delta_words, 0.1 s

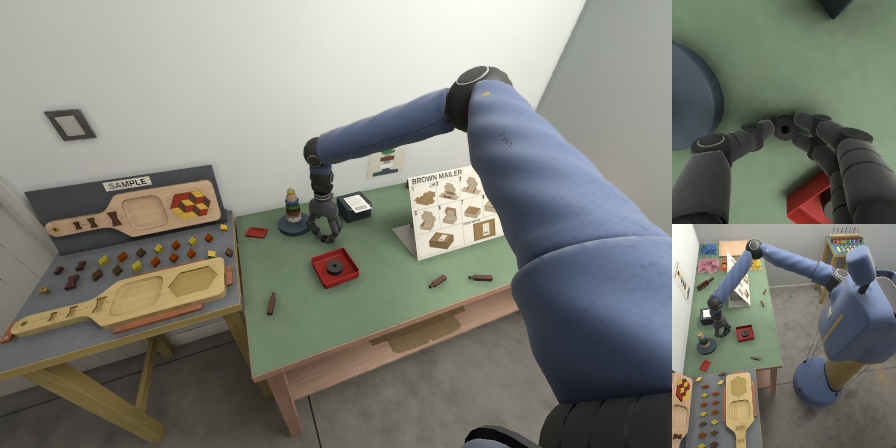R -47 678 757, 0 100 0, 92 0 -39, 24, tips 0 -24 176, 15 22 178, -15 22 178. Base. Head -17 39. Camera 700, 0 63 77, 100 0 0

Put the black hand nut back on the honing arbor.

R down 1 tipaway 0 close 16t500512496i500490497m500491497 B500500500 E500500
